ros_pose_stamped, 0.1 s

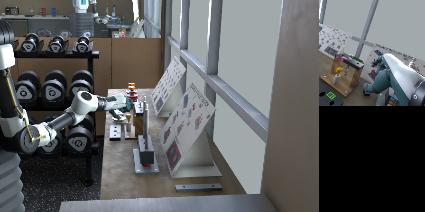R 541 -332 157, 64 -14 -75, 54 -61 58, 40, tips 15 9 124, 15 85 125, 6 43 75, -10 40 66, -21 39 59. Base. Camera -797 -1078 661, 87 38 -30, 41 -91 2
pose: {position: {x: 0.5414, y: -0.3317, z: 0.1570}, orientation: {x: 0.851, y: 0.390, z: 0.281, w: 0.212}}
gripper: {position: 0.0396}
thumb: {thumb_x: 0.0152, thumb_y: 0.0094, thumb_z: 0.1244}
index: {index_x: 0.0151, index_y: 0.0846, index_z: 0.1253}
middle: {middle_x: 0.0061, middle_y: 0.0433, middle_z: 0.0747}
ring: {ring_x: -0.0099, ring_y: 0.0403, ring_z: 0.0663}
little: {little_x: -0.0210, little_y: 0.0388, little_z: 0.0593}
base: {forward: 0.0000, left: 0.0000, turn_left: 0.000}

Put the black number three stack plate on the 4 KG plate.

pose: {position: {x: 0.5670, y: -0.3215, z: 0.1600}, orientation: {x: 0.879, y: 0.340, z: 0.301, w: 0.146}}
gripper: {position: 0.0404}
thumb: {thumb_x: 0.0152, thumb_y: 0.0086, thumb_z: 0.1244}
index: {index_x: 0.0152, index_y: 0.0852, index_z: 0.1253}
middle: {middle_x: 0.0061, middle_y: 0.0433, middle_z: 0.0748}
ring: {ring_x: -0.0100, ring_y: 0.0404, ring_z: 0.0666}
little: {little_x: -0.0207, little_y: 0.0388, little_z: 0.0593}
